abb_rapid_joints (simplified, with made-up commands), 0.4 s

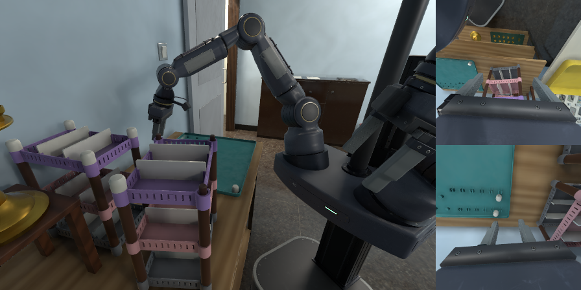R joints 17 28 -3 81 -26 51 28, 539 -438 969, 22 -14 -97, 60 80 2, 44. L joints -10 -14 6 119 -6 60 -30, 337 157 1104, 29 -29 -91, 71 70 0, 110. Torso joints 501. Base. Camera 683 299 1273, -43 -79 -43, -88 48 0
T_ROB_R: MoveAbsJ [16.9,28.0,-3.1,81.2,-25.7,50.9,28.3], v10, fine, tool0;
T_ROB_R: g_MoveTo 43.9;
T_ROB_L: MoveAbsJ [-10.0,-13.7,6.3,118.6,-6.0,59.6,-29.6], v10, fine, tool0;
T_ROB_L: g_MoveTo 110.0;
Set_torso [500.5];
Set_base [0.0,0.0,0.0];

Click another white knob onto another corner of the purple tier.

T_ROB_R: MoveAbsJ [21.7,40.0,-6.9,80.0,-24.3,40.4,33.0], v300, fine, tool0;
T_ROB_L: MoveAbsJ [-10.0,-13.8,6.3,118.7,-6.0,59.7,-29.5], v10, fine, tool0;
